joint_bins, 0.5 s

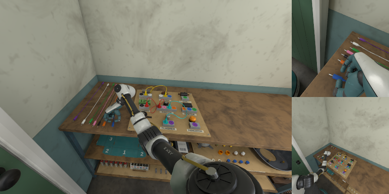R joints 48 15 69 54 -106 -37, 562 -223 7, -31 20 -93, 59 81 -3, 10, tips 17 29 105, 18 63 106, 6 44 73, -10 40 65, -21 40 59. Torso joints 309. Base. Head -41 34. Camera 91 -62 561, 59 -54 -60, -65 -76 4

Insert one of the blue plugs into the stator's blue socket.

126 127 112 128 139 112 35 128 128 129 128 129 129 127 128 128 129 128 128 128 128 128 128 128 128 128 128 128
